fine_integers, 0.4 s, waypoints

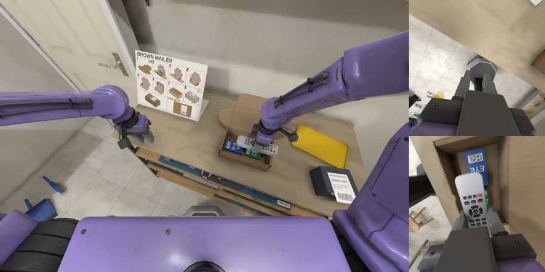R 411 -226 968, 0 -1 -100, 94 -34 0, 45. L 402 228 1031, 5 -9 -99, -1 -100 9, 30. Base. Head 0 57. Camera 119 1 1496, 54 0 -84, 0 -100 0
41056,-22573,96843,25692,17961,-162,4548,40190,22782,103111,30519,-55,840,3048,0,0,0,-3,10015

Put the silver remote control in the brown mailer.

43855,-19669,90340,25633,18161,11,4129,40260,22719,103087,30502,-51,871,3048,-7,1,3,18,9987
